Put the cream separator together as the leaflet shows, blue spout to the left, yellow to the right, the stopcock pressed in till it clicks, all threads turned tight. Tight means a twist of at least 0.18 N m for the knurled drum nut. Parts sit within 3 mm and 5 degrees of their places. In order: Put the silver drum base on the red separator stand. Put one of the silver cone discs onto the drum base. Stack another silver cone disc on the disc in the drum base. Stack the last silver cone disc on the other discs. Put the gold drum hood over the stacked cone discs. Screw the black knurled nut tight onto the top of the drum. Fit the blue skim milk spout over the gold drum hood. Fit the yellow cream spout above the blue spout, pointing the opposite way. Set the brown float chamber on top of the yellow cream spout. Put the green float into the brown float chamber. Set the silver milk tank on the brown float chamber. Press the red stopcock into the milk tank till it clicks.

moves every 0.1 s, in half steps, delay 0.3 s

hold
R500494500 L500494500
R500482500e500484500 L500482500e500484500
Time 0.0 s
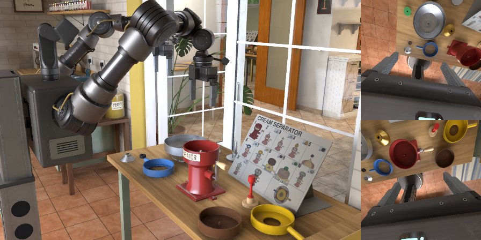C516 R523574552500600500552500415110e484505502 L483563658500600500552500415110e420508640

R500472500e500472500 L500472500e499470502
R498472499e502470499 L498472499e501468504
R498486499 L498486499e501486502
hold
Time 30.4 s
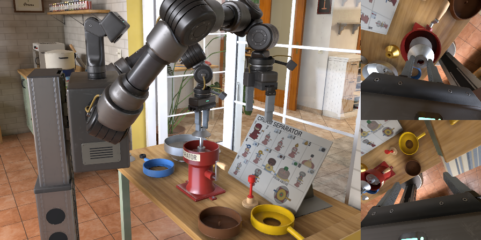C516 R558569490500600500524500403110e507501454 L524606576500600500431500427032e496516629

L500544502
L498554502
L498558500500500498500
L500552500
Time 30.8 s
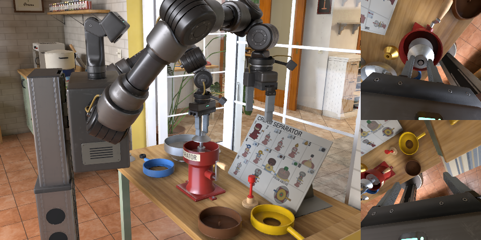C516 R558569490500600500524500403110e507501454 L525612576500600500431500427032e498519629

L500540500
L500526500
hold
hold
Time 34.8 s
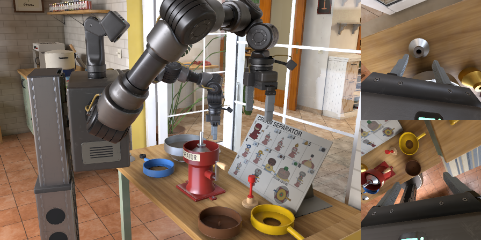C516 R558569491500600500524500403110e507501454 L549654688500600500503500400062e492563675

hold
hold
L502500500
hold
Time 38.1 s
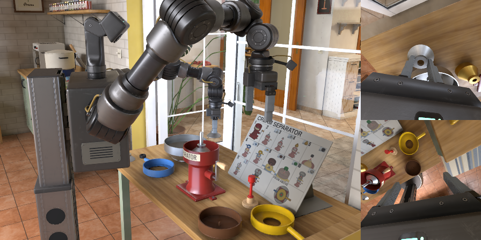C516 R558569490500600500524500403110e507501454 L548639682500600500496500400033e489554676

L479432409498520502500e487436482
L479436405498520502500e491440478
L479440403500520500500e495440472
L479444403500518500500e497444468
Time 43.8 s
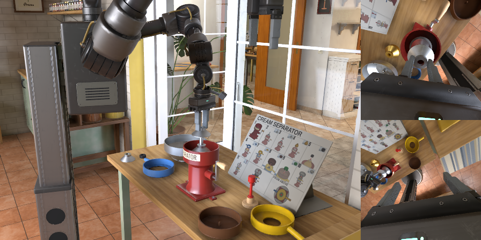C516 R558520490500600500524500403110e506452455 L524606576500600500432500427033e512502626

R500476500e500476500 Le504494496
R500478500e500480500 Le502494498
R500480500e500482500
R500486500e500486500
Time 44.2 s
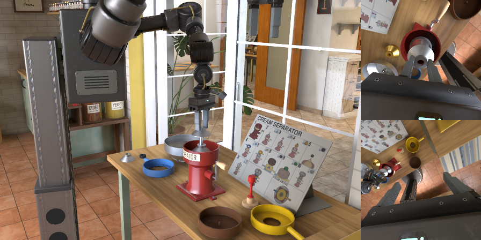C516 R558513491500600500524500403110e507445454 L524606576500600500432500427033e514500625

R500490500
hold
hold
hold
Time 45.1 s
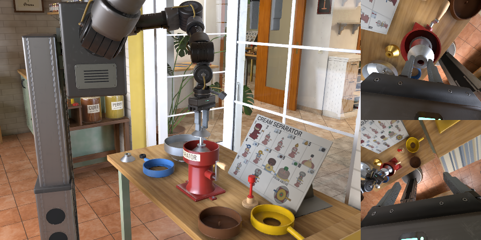C516 R558509490500600500524500403110e507441454 L524606576500600500432500427033e514500625

L498544500
L500550500
L500550500
L500540500
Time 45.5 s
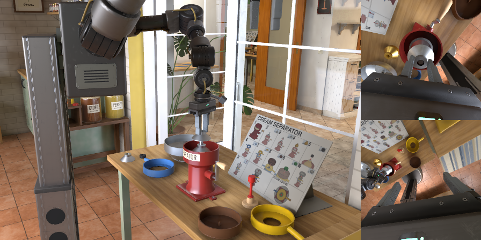C516 R558509490500600500524500403110e507441454 L525611576500600500432500427033e515504624

L500526500
L500512500e502502492
Le502500494
hold
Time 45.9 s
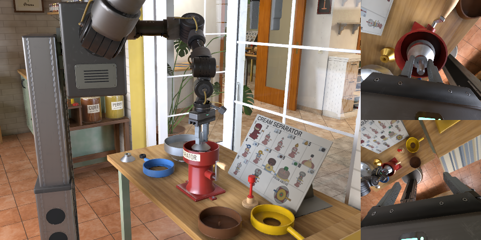C516 R558509490500600500524500403110e507441454 L524621576500600500432500427033e515512623

L498506500500500500500
hold
hold
L498506500500500500523
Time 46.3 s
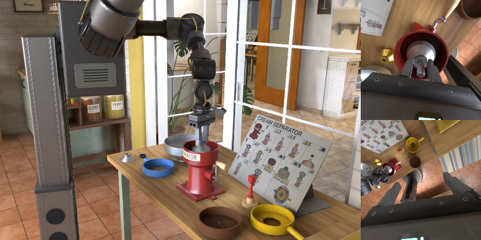C516 R558509490500600500524500403110e507441454 L525622576500600500432500427033e516512622

hold
hold
hold
hold
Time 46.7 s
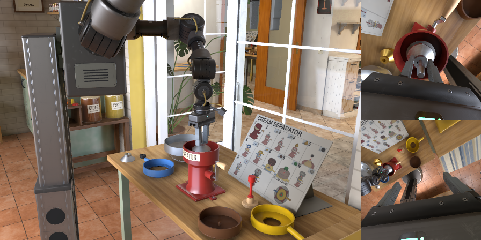C516 R558509490500600500524500403110e507441454 L525622576501600500432501427037e516512622

hold
L500486500
L500464502
L490454510
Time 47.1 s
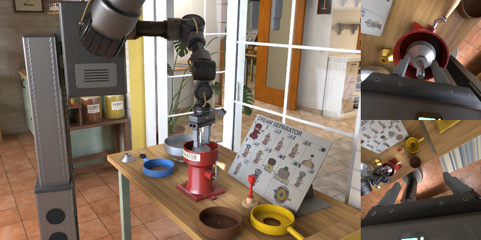C516 R559509490500600500524500403110e507441454 L525622576500600500432500427056e516513622

L473458527
L450478546500498502506
L432496566e488488562
L421514577e483514581
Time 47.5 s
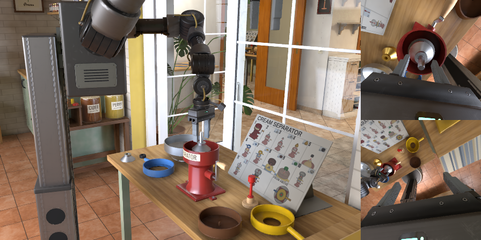C516 R559509490500600500524500403110e507441454 L523616577501600500432501427056e515509624

L419522581500498500500e477540589
L417528581500496500500e473546589
L419528579e465552587
L421532575500498500500e461554587
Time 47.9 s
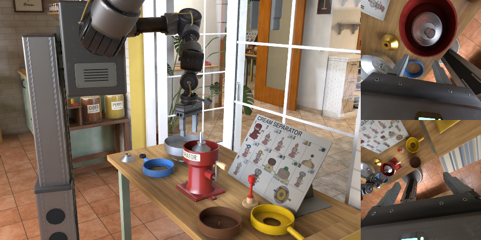C516 R558509490500600500524500403110e507440454 L510616590500600500432500426062e513507635

L419536575500498502500e447570592
L421536577e435570594
L421536577500496500500e427562595
L423536579e411560595
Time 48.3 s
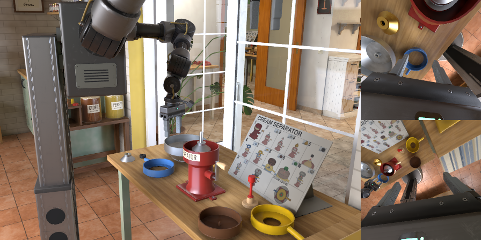C516 R558509490500600500524500403110e507441454 L494622606501600500434500425062e506517654

L421538577e399558594
L421540575502498500500e389552592
L423540575500496500500e365548587
L423540575
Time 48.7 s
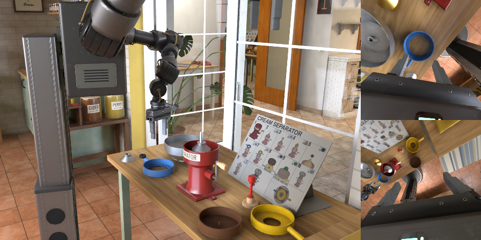C516 R558509491500600500524500403110e507441454 L476630623500600500435500424062e486533678

R498500500 L423542575500498500500
L423544575500498500500
L424544573500498500500
L424546573500498500500
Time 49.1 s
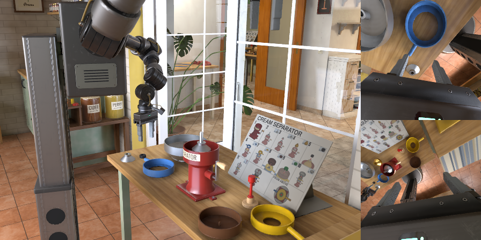C516 R558509491500600500524500403110e507441454 L460638638500600500437500422062e458540695

L428546571500498500500
L438542562500498498500
L454536548500498498500
L469526529
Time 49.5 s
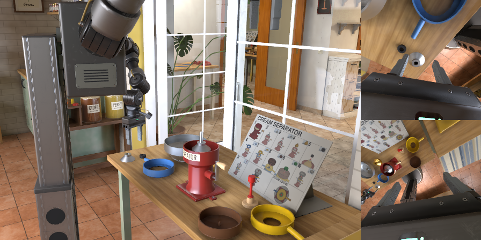C516 R558509491500600500524500403110e507441454 L445648653499600500438500421062e431539703

L484518515
L494510504
hold
hold
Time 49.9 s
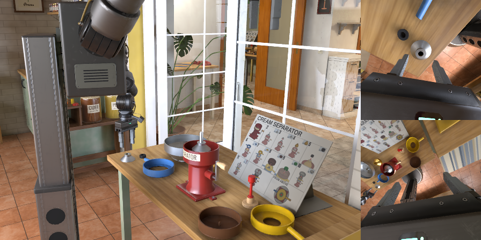C516 R558509491500600500524500403110e507441454 L438653660500600500439500421062e423537703

hold
L502522498
L504544498e530530489
L504554500
L502548502
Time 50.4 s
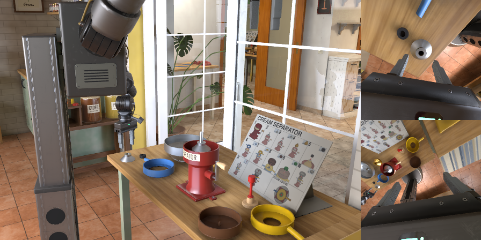C516 R558509491500600500524500403110e507441454 L438654660500600500439500421062e423539703

L498536500
L500524500
hold
L500504498
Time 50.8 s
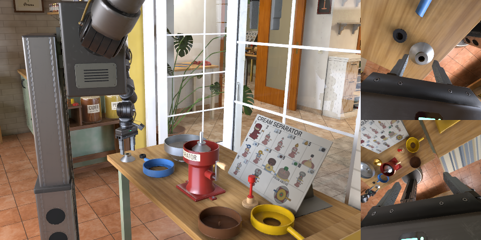C516 R559509491500600500524500403110e507441454 L438665660500600500439500421062e428545701

hold
L500500500
hold
L500500500500500500460
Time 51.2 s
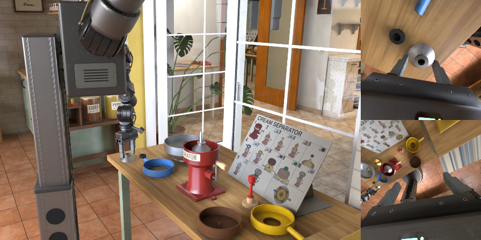C516 R558509491500600500524500403110e507441454 L438667660500600500439500421062e428546700

L500500500500500500460
L500500500500500500460
L500498500500500500460
L500502500500500500490
L500502500500500500490
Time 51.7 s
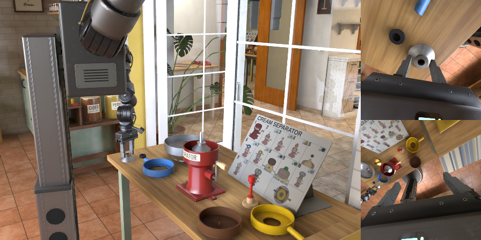C516 R558509491500600500524500403110e507441454 L438667660500600500439500421040e428547700

L502488500500500500490
L504464500500500500490
L522440491
L547428476500502500500
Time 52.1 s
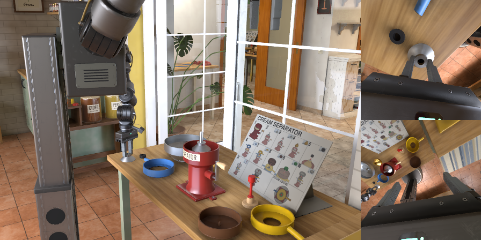C516 R558509491500600500524500403110e507441454 L438666660500600500439500421031e428546700

L573430461
L586436453500504502500
L592442447
L594446445
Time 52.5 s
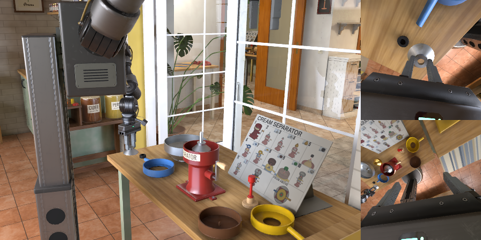C516 R558509491500600500524500403110e507441454 L444655657501600500438500421031e428541702

L590446441500502500500
L586444437500504500500
L582442435e626480448
L580440431502502500500
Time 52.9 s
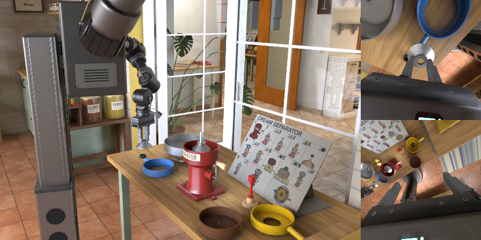C516 R558509491500600500524500403110e507441454 L465641645500600499437500422031e451540698

L578440431502502500500
L574438427500502500500
L570438428500502502500e604444428
L567436424500502500500e601430420
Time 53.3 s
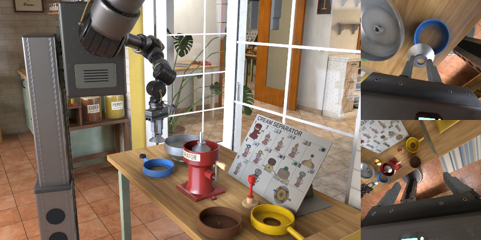C516 R558509491500600500524500403110e507441454 L479631633500600500436500424031e469537690

L563436424500502500500e587430417
L561436420500502500500e575430417
L561436418e569420414
L559440416500502500500e557428414
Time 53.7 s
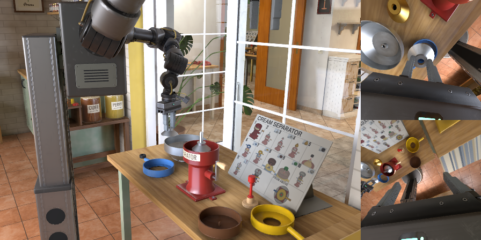C516 R558509491500600500524500403110e507441454 L495617617500600500434500425031e494523672

L559442414e545444418
L559446412498502500500e537454417
L559456412498504500500
L567464408
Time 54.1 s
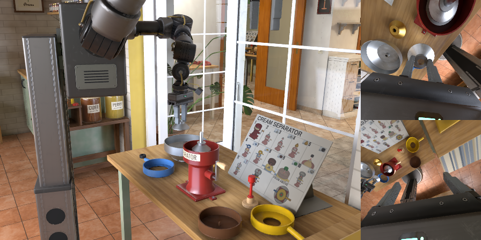C516 R558509490500600500524500403110e506441454 L507604600500600501434500425031e506509654

L563490414
L556518430
L537538457
L517544481
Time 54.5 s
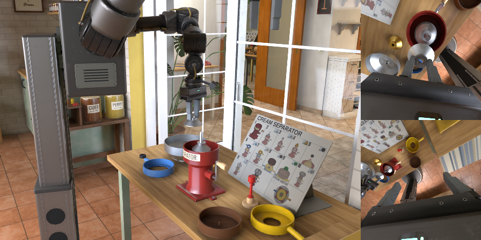C516 R558509491500600500524500403110e507441454 L520598582500600500432500426031e512504637

L504532498
hold
L498504502
hold
